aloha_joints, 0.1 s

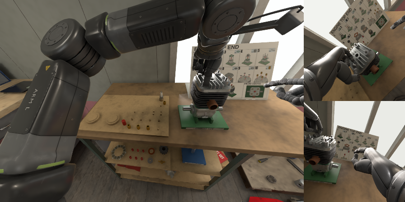R joints -18 117 38 122 -104 24 -110, 528 -193 179, 29 49 -82, 92 9 38, 0, tips 33 78 94, 29 110 121, 5 40 64, -10 38 59, -22 37 55. L joints 134 19 -92 91 86 -87 73, 530 10 219, 0 0 -100, -100 0 0, 15, tips 18 -26 107, 18 -68 108, 6 -44 71, -10 -40 62, -22 -40 56. Torso joints 170. Base. Head 25 30. Camera 168 37 410, 68 37 -64, 41 -91 -8
[2.333, 0.326, -1.597, 1.594, 1.506, -1.523, 1.268, 0.16, 0.018, -0.026, 0.107, 0.018, -0.068, 0.108, 0.006, -0.044, 0.071, -0.010, -0.040, 0.062, -0.022, -0.040, 0.056, -0.308, 2.044, 0.656, 2.123, -1.818, 0.416, -1.922, 0.00, 0.033, 0.078, 0.094, 0.029, 0.110, 0.121, 0.005, 0.040, 0.064, -0.010, 0.038, 0.059, -0.022, 0.037, 0.055, 0.170, 0.000, 0.000, 0.000, 0.435, 0.525]

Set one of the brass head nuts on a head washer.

[2.333, 0.325, -1.597, 1.594, 1.506, -1.523, 1.268, 0.17, 0.017, -0.025, 0.106, 0.018, -0.069, 0.108, 0.006, -0.044, 0.074, -0.010, -0.040, 0.066, -0.022, -0.040, 0.058, -0.308, 2.044, 0.656, 2.123, -1.818, 0.415, -1.922, 0.00, 0.032, 0.078, 0.094, 0.029, 0.110, 0.121, 0.005, 0.040, 0.064, -0.010, 0.037, 0.059, -0.022, 0.037, 0.055, 0.170, 0.000, 0.000, 0.000, 0.434, 0.525]
